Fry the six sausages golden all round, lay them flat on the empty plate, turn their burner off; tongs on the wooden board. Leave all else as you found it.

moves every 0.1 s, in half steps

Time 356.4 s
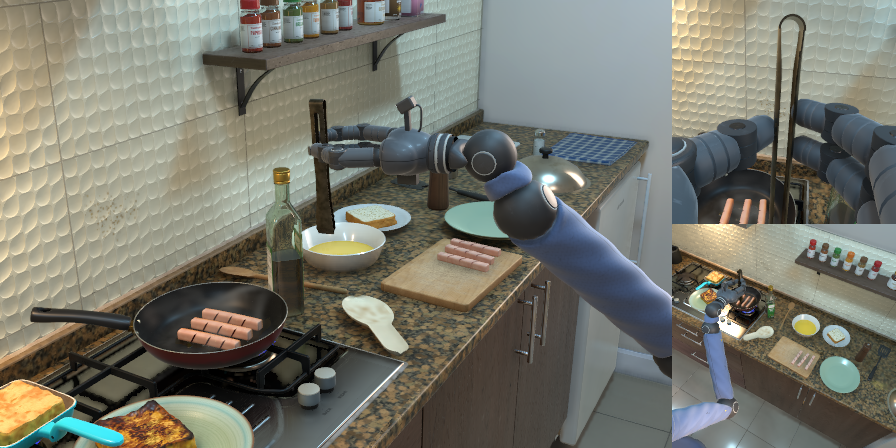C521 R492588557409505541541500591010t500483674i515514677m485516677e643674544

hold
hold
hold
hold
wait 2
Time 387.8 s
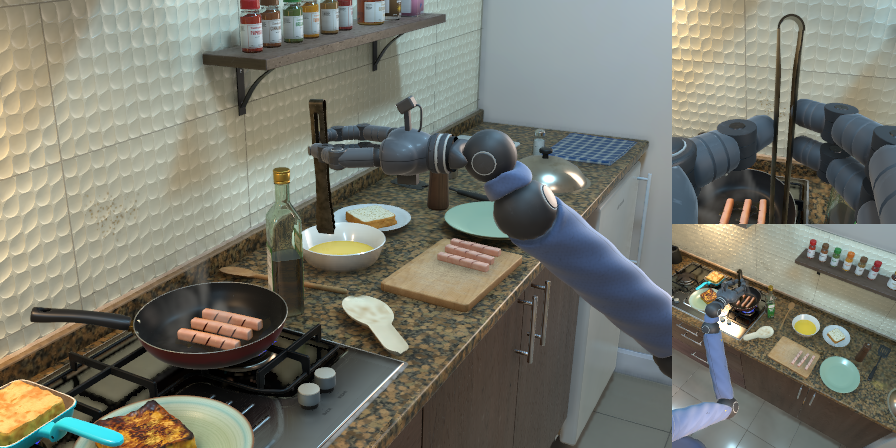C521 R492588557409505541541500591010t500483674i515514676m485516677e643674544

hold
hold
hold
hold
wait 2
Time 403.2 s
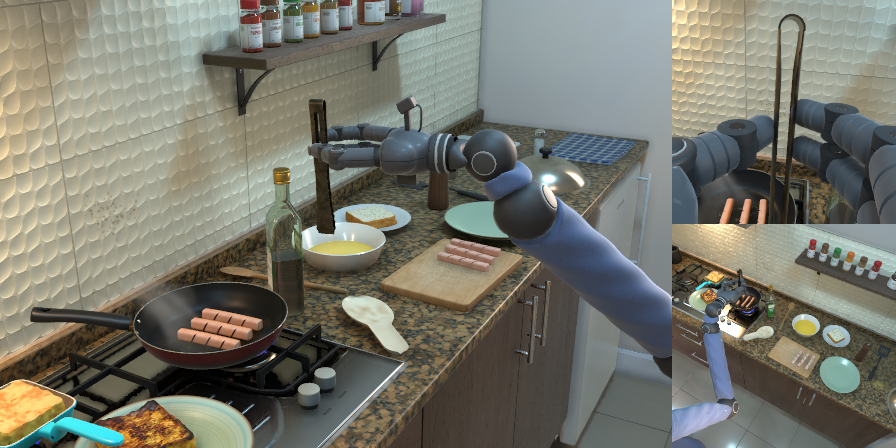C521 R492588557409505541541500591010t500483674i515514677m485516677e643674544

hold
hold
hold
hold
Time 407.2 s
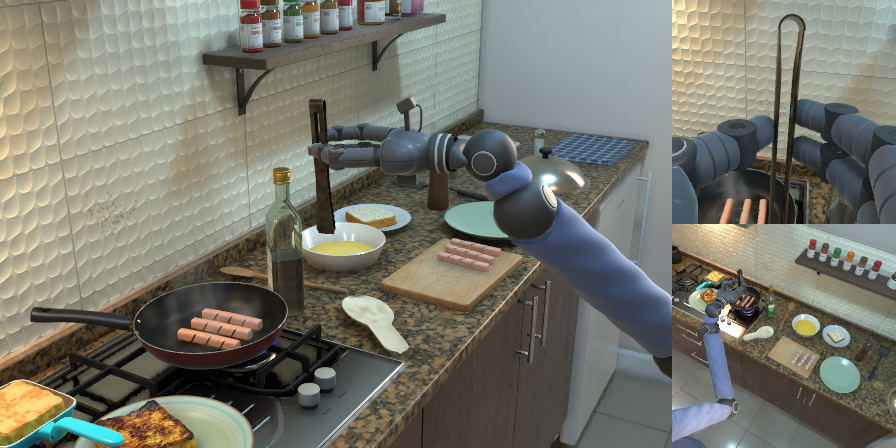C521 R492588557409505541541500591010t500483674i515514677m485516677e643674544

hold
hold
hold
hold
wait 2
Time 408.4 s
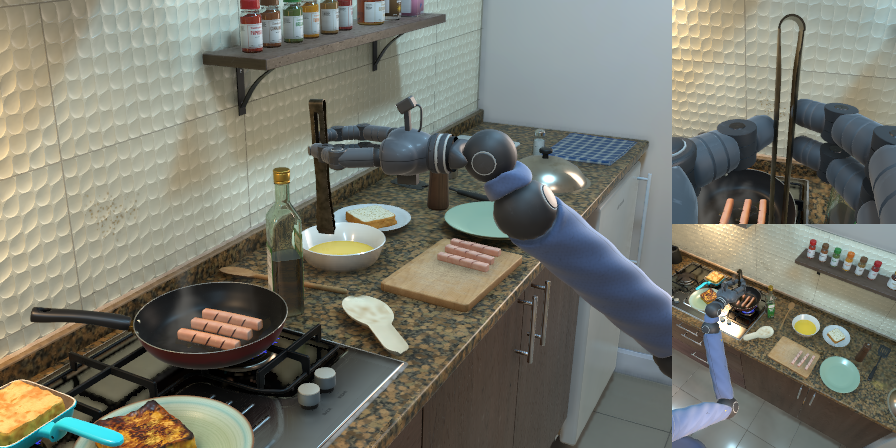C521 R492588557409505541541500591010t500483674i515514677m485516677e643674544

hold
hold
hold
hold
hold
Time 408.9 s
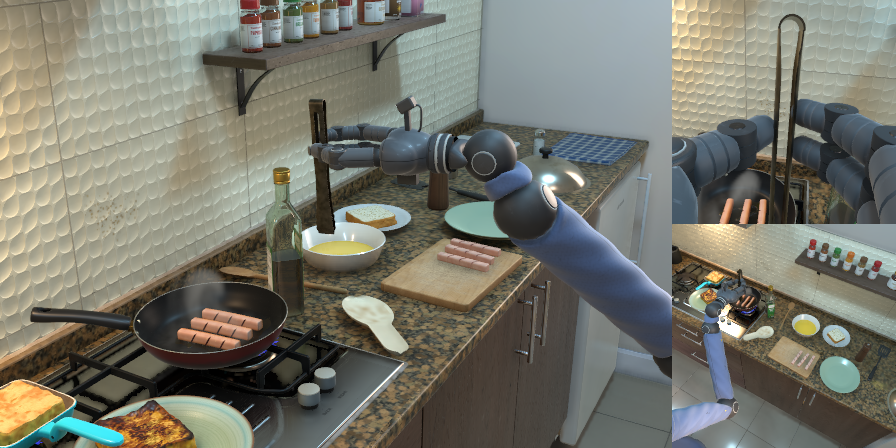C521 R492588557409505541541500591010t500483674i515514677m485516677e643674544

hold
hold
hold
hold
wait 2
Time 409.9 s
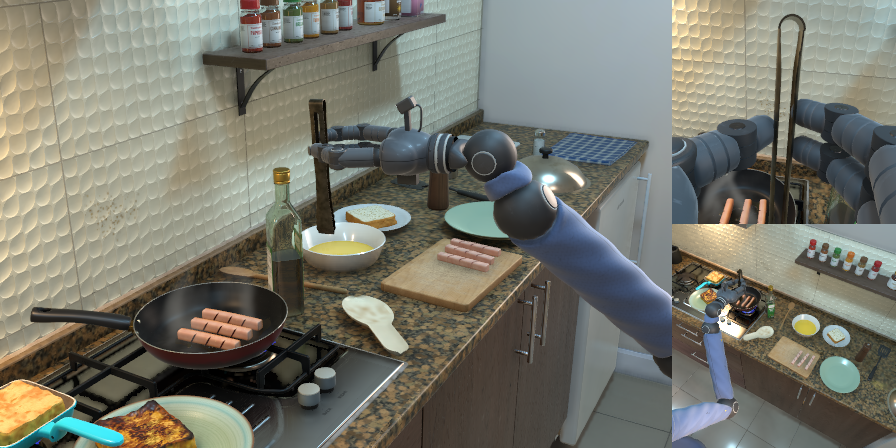C521 R492588557409505541541500591010t500483674i515514677m485516677e643674544

hold
hold
hold
hold
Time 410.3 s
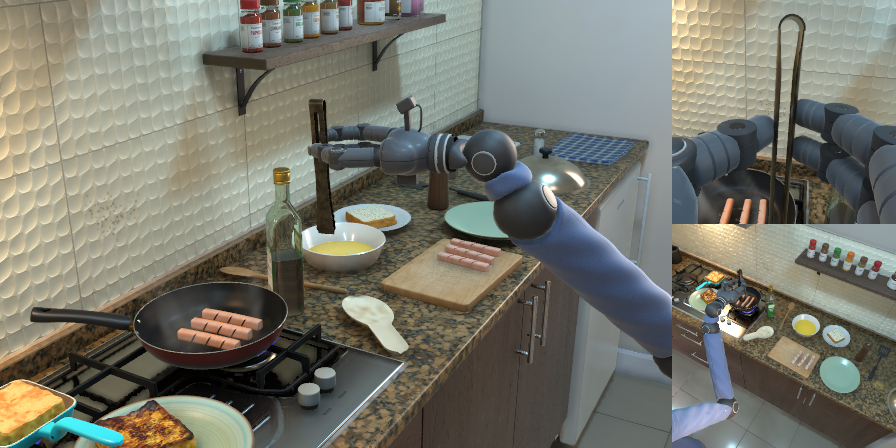C521 R492588557409505541541500591010t500483674i515514677m485516677e643674544

hold
hold
hold
hold
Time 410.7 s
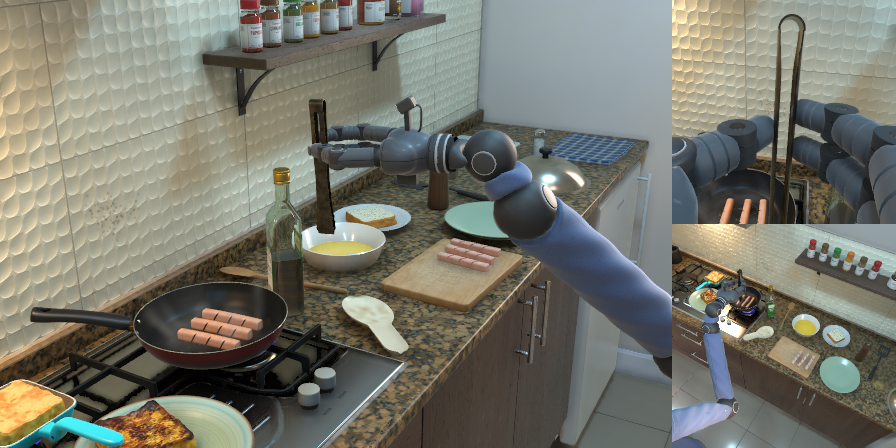C521 R492588557409505541541500591010t500483674i515514677m485516677e643674544

hold
hold
hold
hold
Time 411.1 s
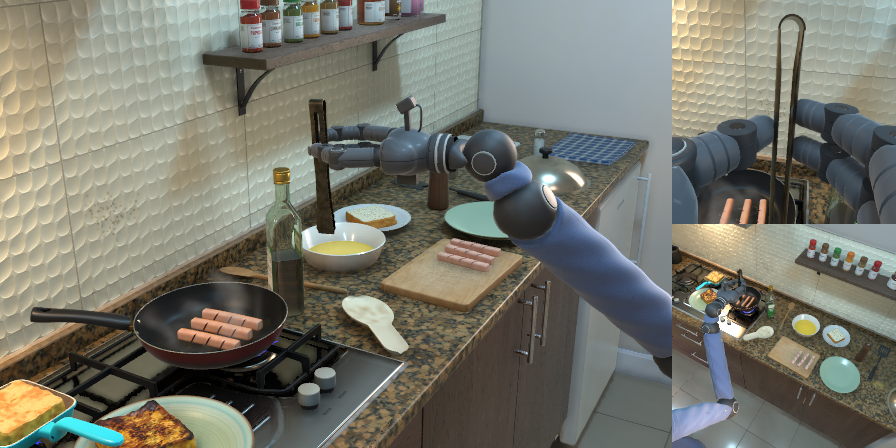C521 R492588557409505541541500591010t500483674i515514677m485516677e643674544

hold
hold
hold
hold
hold
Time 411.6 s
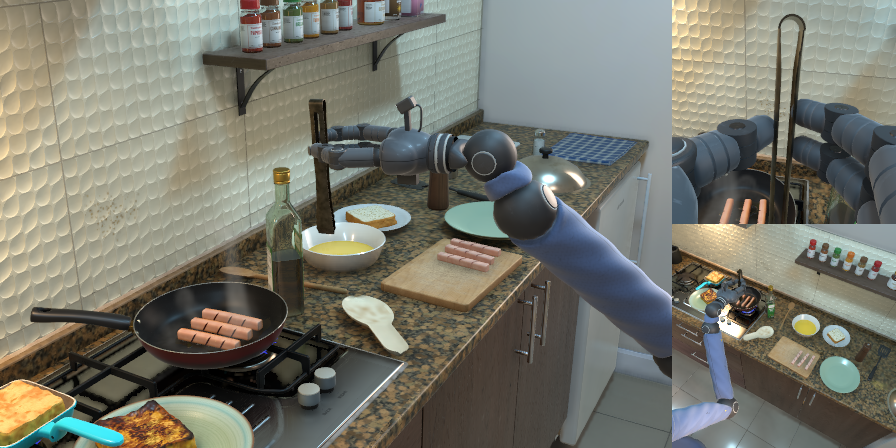C521 R492588557409505541541500591010t500483674i515514677m485516677e643674544

hold
hold
hold
hold
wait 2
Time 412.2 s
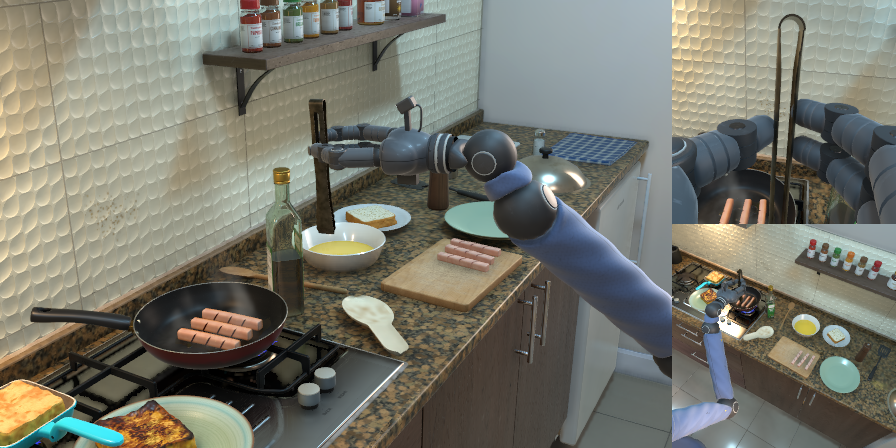C521 R492588557409505541541500591010t500483674i515514677m485516677e643674544

hold
hold
hold
hold
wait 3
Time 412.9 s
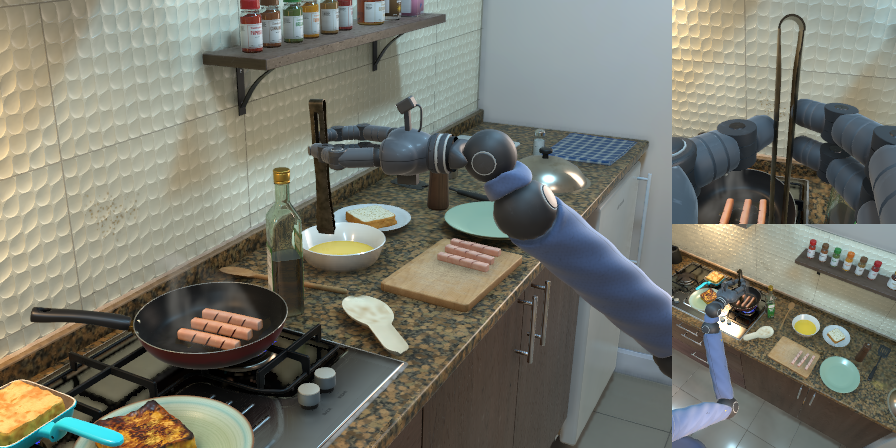C521 R492588557409505541541500591010t500483674i515514677m485516677e643674544

hold
hold
hold
hold
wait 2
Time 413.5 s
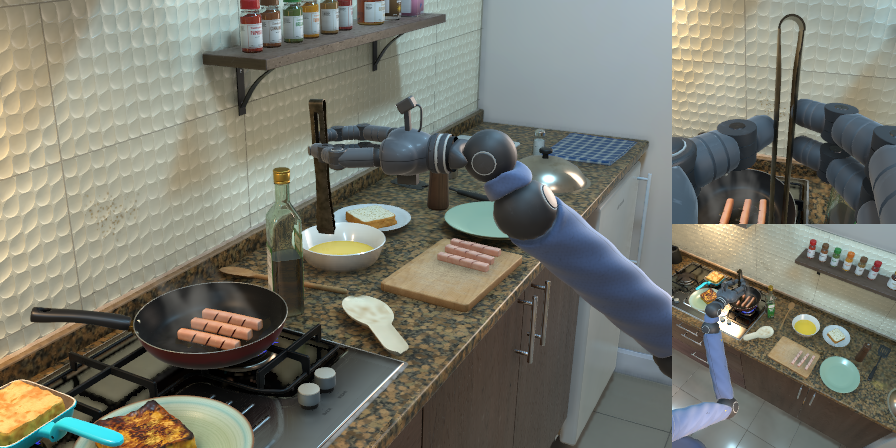C521 R492588557409505541541500591010t500483674i515514677m485516677e643674544

hold
hold
hold
hold
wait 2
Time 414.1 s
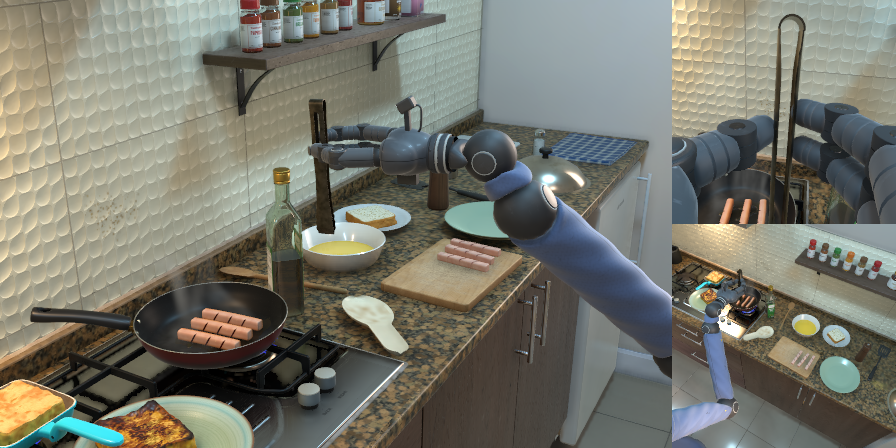C521 R492588557409505541541500591010t500483674i515514677m485516677e643674544

hold
hold
hold
hold
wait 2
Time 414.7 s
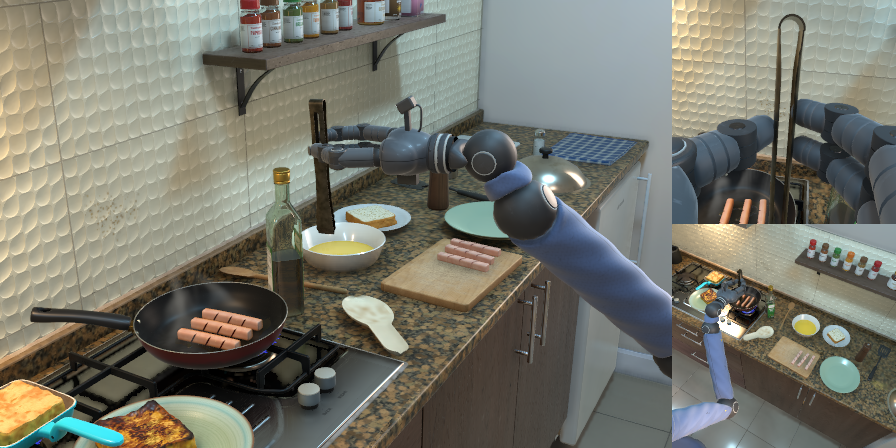C521 R492588557409505541541500591010t500483674i515514677m485516677e643674544

hold
hold
hold
hold
hold
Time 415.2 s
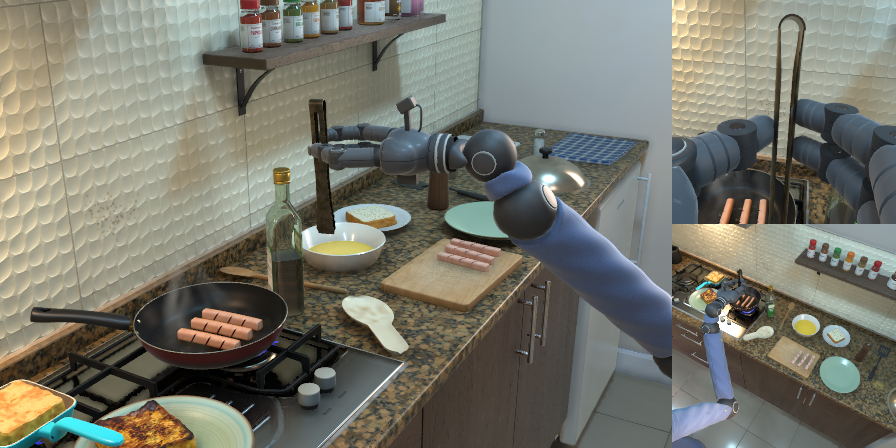C521 R492588557409505541541500591010t500483674i515514677m485516677e643674544

hold
hold
hold
hold
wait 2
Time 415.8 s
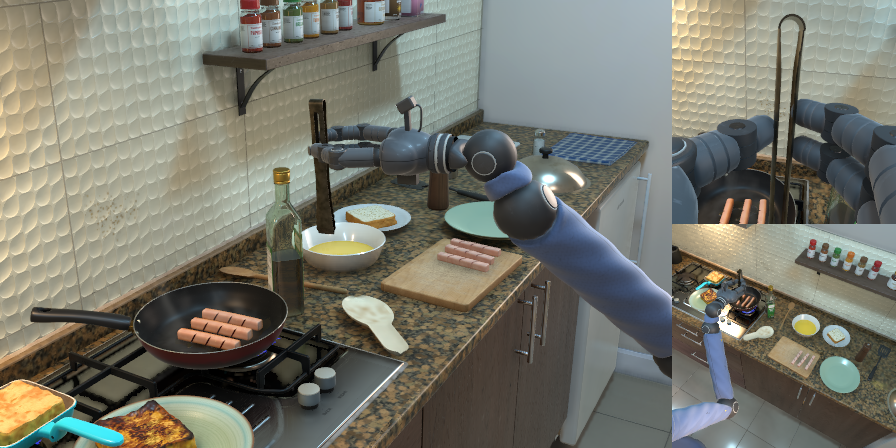C521 R492588557409505541541500591010t500483674i515514677m485516677e643674544

hold
Ri500484493
hold
hold
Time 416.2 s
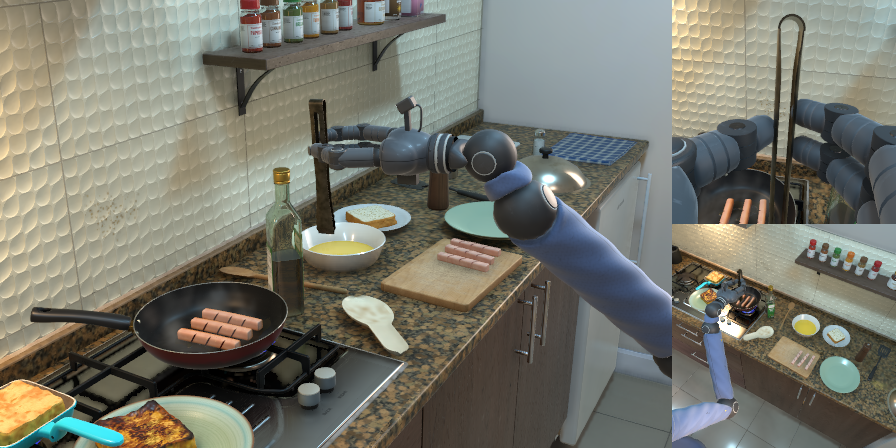C521 R492588557409505541541500591010t500483674i515514676m485516677e643674544

hold
hold
hold
hold
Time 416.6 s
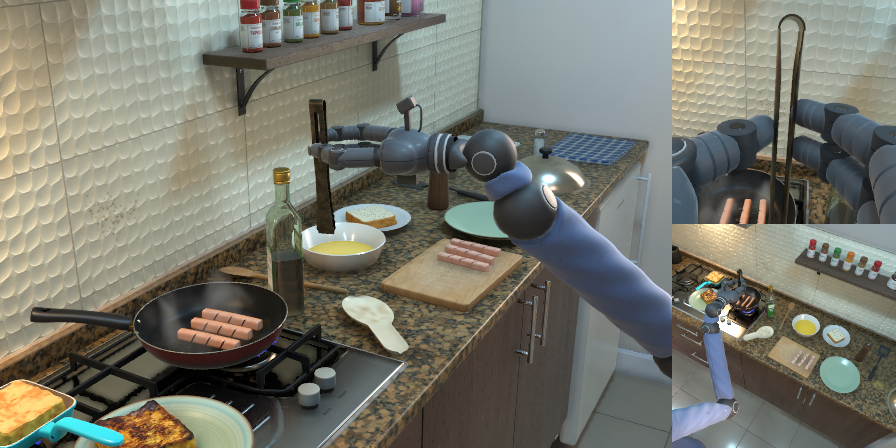C521 R492588557409505541541500591010t500483674i515514676m485516677e643674544

hold
hold
hold
hold
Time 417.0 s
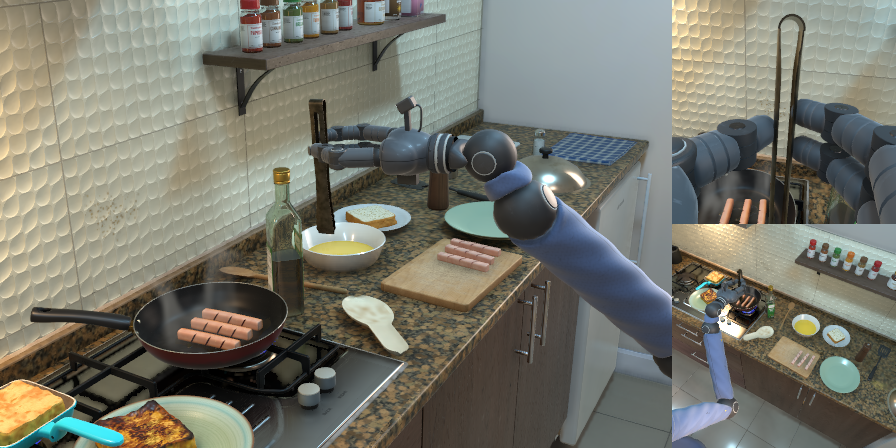C521 R492588557409505541541500591010t500483674i515514676m485516677e643674544

hold
hold
hold
hold
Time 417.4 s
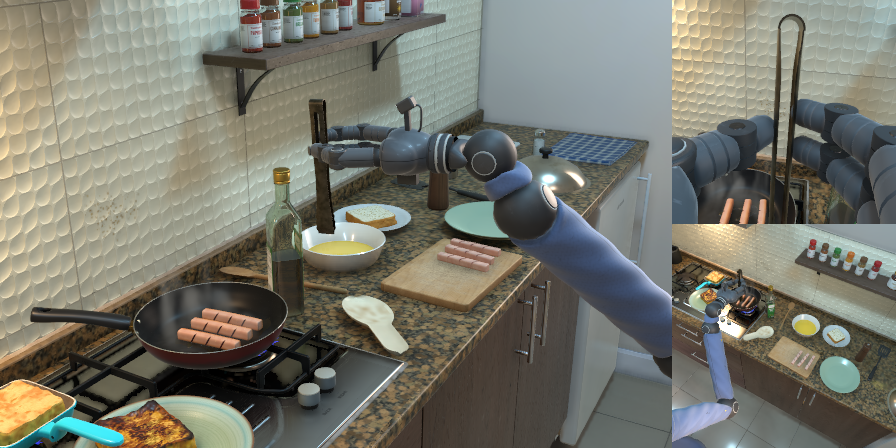C521 R492588557409505541541500591010t500483674i515514676m485516677e643674544

hold
hold
hold
hold
hold
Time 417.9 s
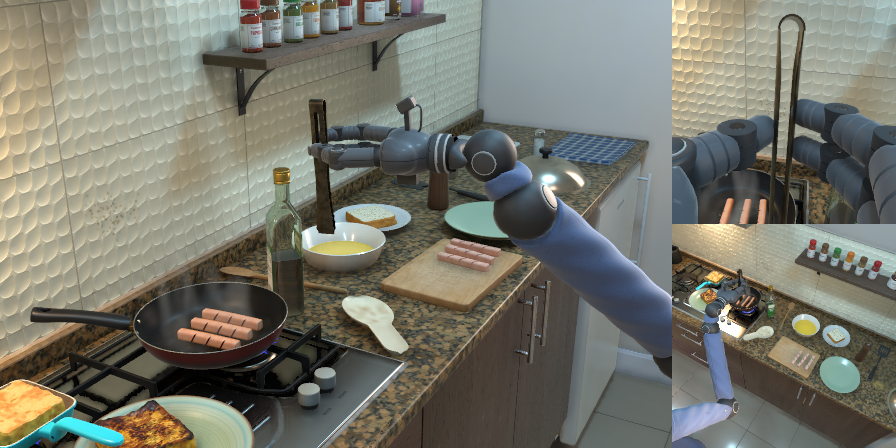C521 R492588557409505541541500591010t500483674i515514676m485516677e643674544

hold
hold
hold
hold
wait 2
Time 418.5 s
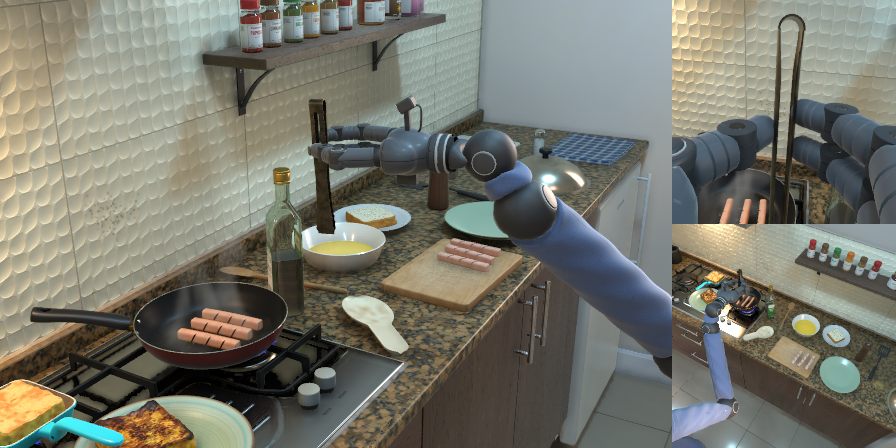C521 R492588557409505541541500591010t500483674i515514676m485516677e643674544

hold
hold
hold
hold
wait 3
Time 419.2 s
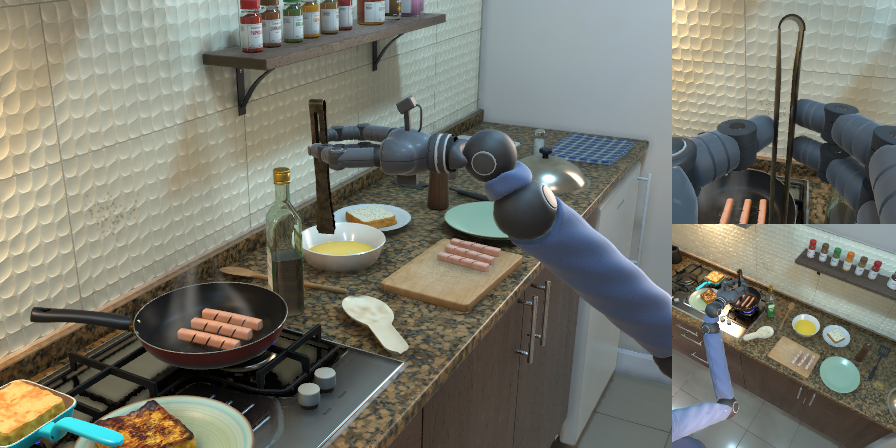C521 R492588557409505541541500591010t500483674i515514676m485516677e643674544

hold
hold
hold
hold
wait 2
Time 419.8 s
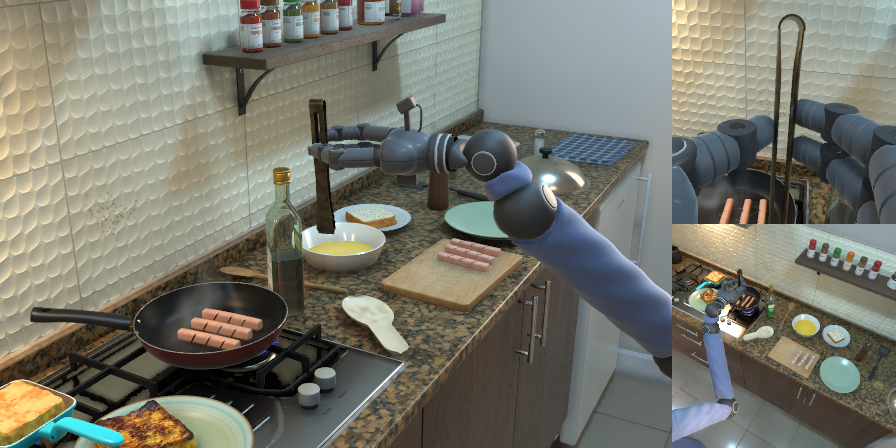C521 R492588557409505541541500591010t500483674i515514676m485516677e643674544

hold
hold
hold
hold
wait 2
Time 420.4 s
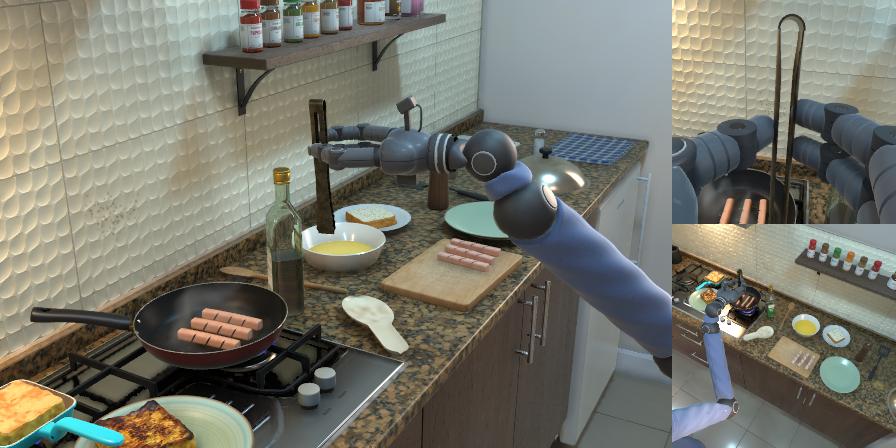C521 R492588557409505541541500591010t500483674i515514676m485516677e643674544

hold
hold
hold
hold
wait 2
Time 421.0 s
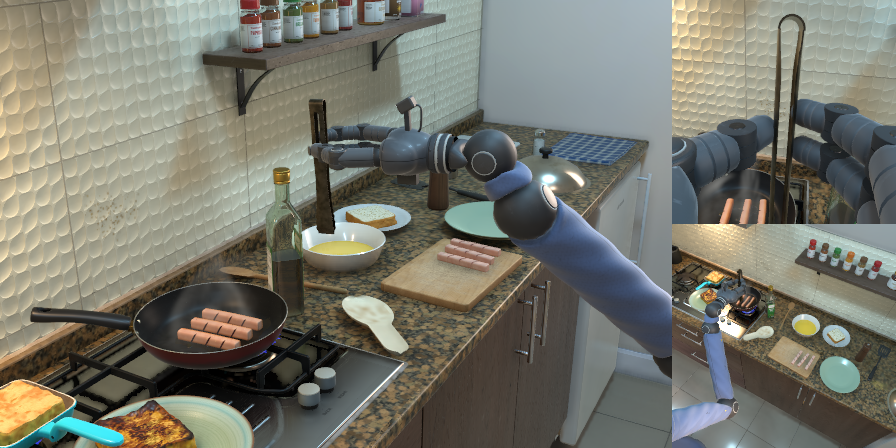C521 R492588557409505541541500591010t500483674i515514676m485516677e643674544

hold
hold
hold
hold
hold
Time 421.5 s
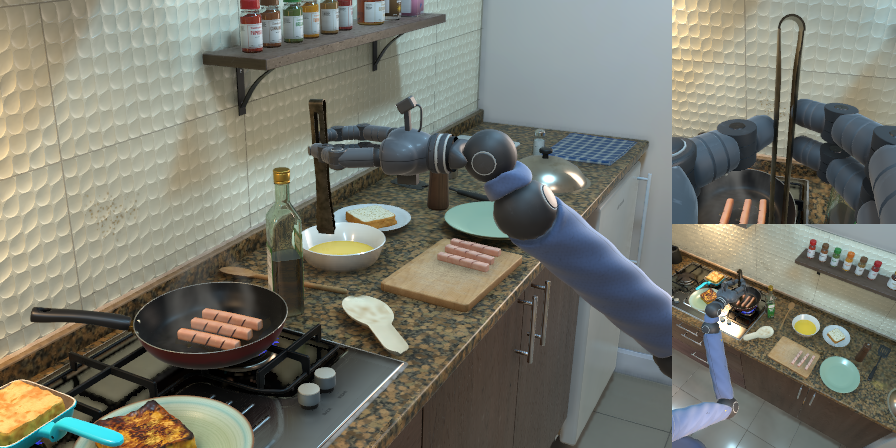C521 R492588557409505541541500591010t500483674i515514676m485516677e643674544

hold
hold
hold
hold
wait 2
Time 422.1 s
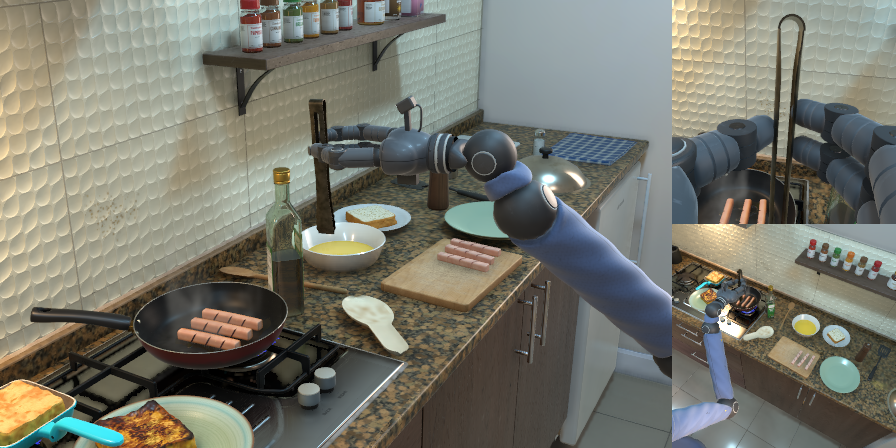C521 R492588557409505541541500591010t500483674i515514676m485516677e643674544

hold
hold
hold
hold
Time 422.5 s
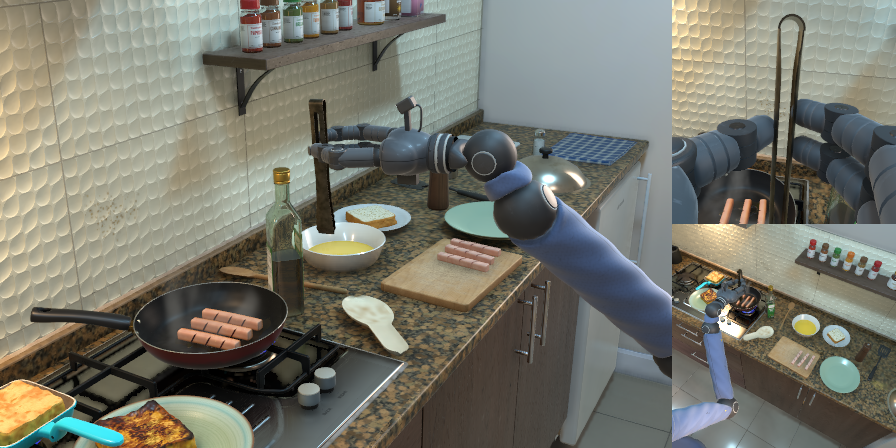C521 R492588557409505541541500591010t500483674i515514676m485516677e643674544

hold
hold
hold
hold
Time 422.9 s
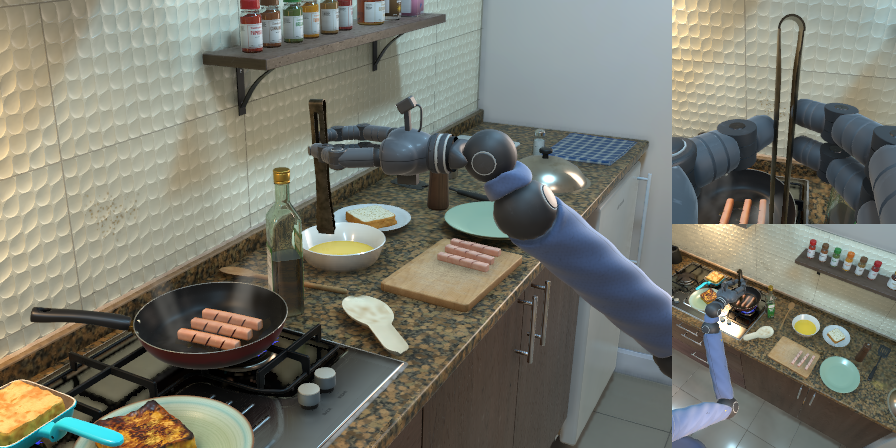C521 R492588557409505541541500591010t500483674i515514676m485516677e643674544

hold
hold
hold
hold
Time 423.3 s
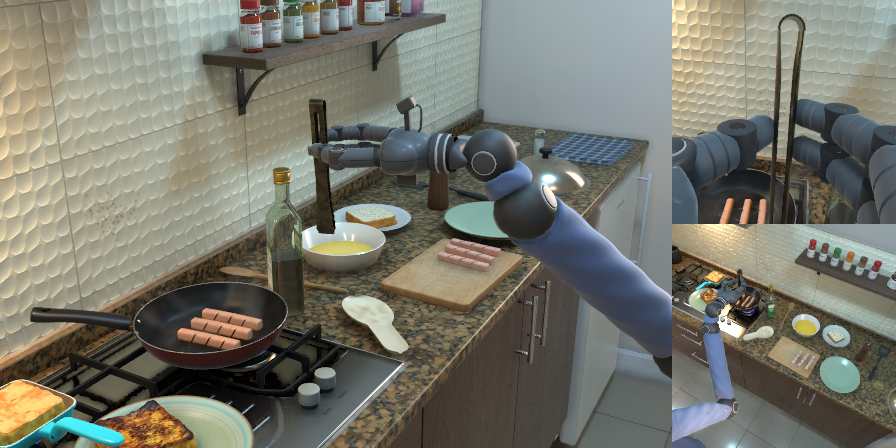C521 R492588557409505541541500591010t500483674i515514676m485516677e643674544

hold
hold
hold
hold
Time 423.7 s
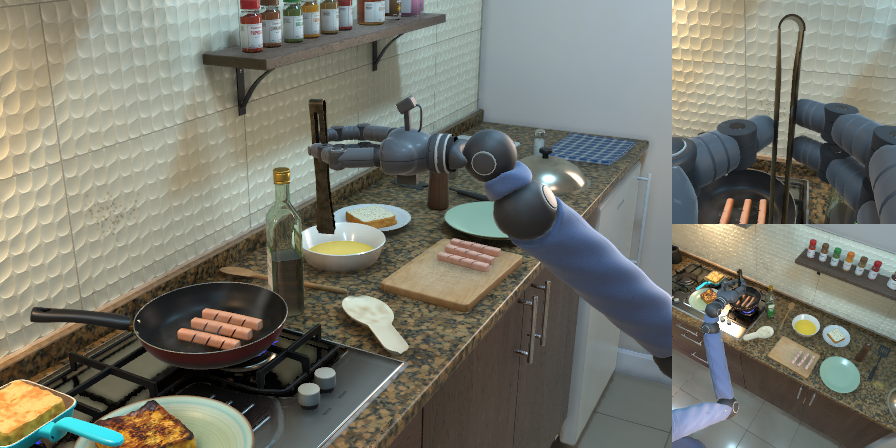C521 R492588557409505541541500591010t500483674i515514676m485516677e643674544

hold
hold
hold
hold
hold
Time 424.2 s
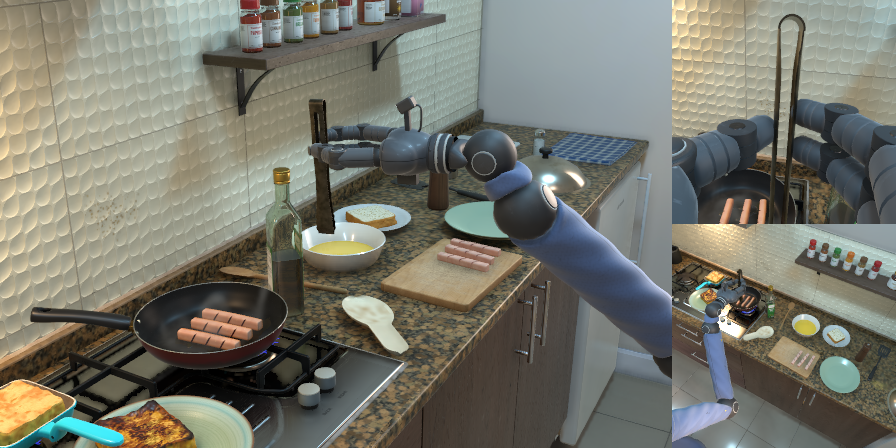C521 R492588557409505541541500591010t500483674i515514676m485516677e643674544

hold
hold
hold
hold
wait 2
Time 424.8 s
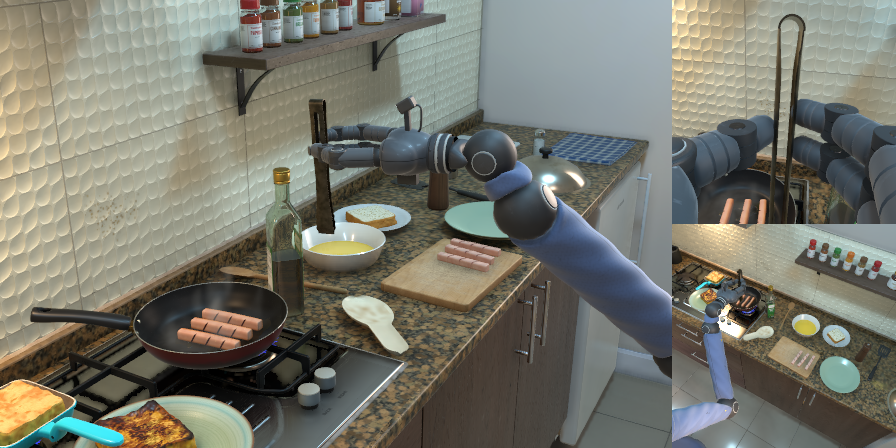C521 R492588557409505541541500591010t500483674i515514676m485516677e643674544

hold
hold
hold
hold
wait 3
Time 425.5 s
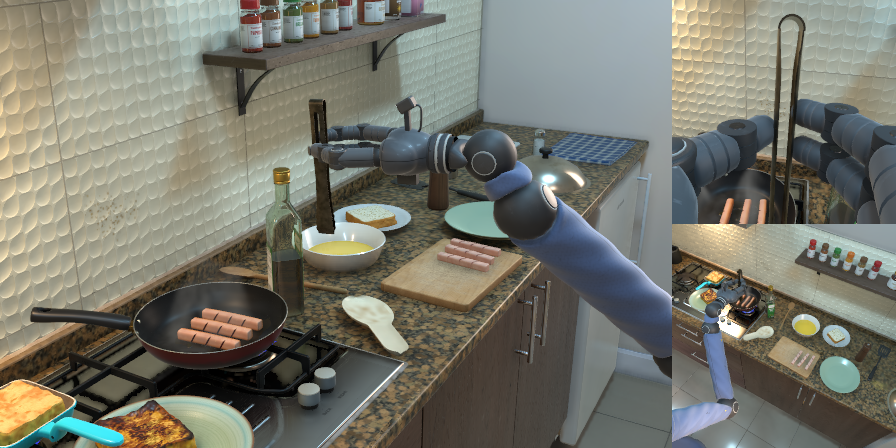C521 R492588557409505541541500591010t500483674i515514676m485516677e643674544

hold
hold
hold
hold
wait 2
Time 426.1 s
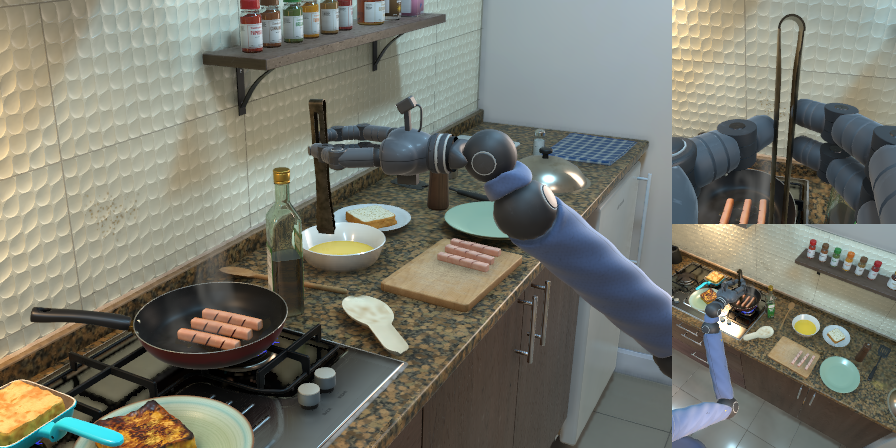C521 R492588557409505541541500591010t500483674i515514676m485516677e643674544

hold
hold
hold
hold
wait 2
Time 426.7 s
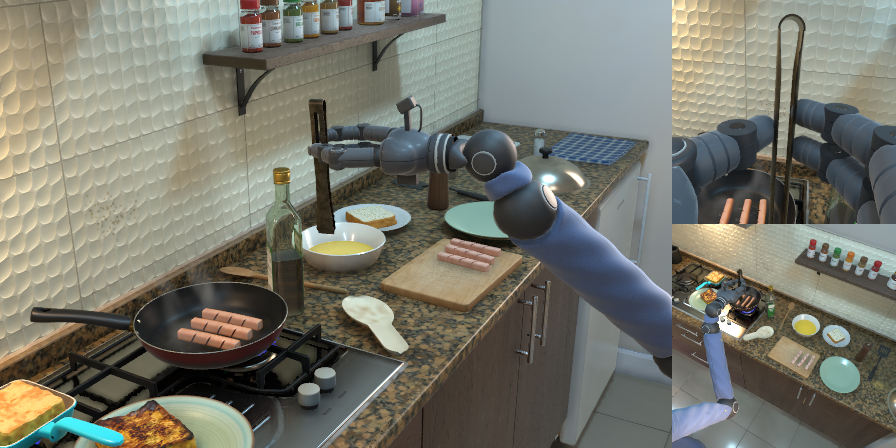C521 R492588557409505541541500591010t500483674i515514676m485516677e643674544

hold
hold
hold
hold
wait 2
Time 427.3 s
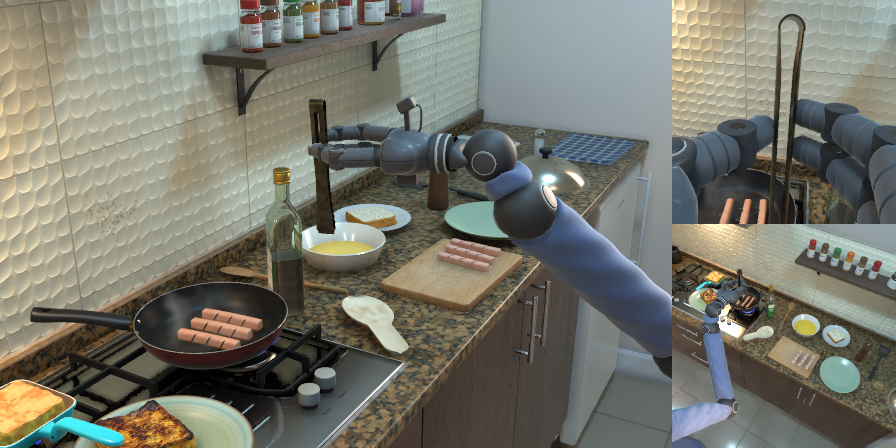C521 R492588557409505541541500591010t500483674i515514676m485516677e643674544

hold
hold
hold
hold
hold
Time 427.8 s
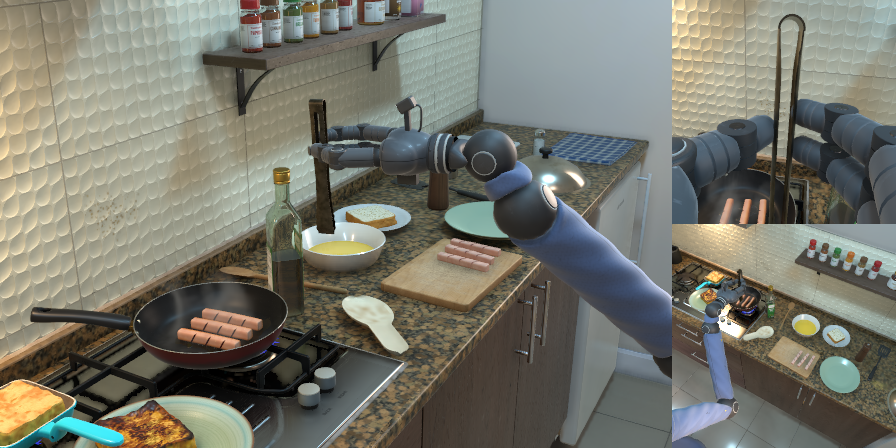C521 R492588557409505541541500591010t500483674i515514676m485516677e643674544

hold
hold
hold
hold
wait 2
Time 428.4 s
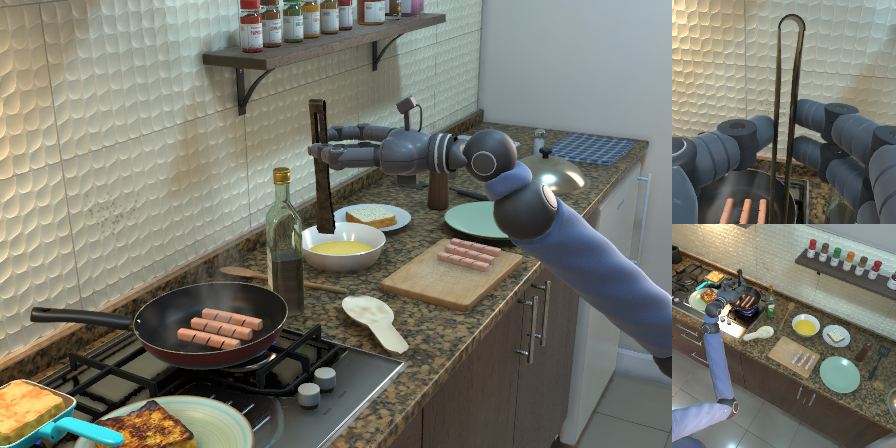C521 R492588557409505541541500591010t500483674i515514676m485516677e643674544

hold
hold
hold
hold
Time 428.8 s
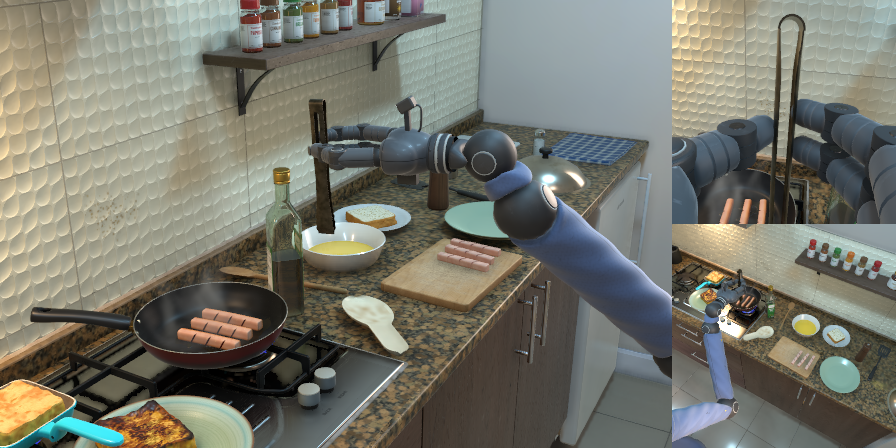C521 R492588557409505541541500591010t500483674i515514676m485516677e643674544

hold
hold
hold
hold
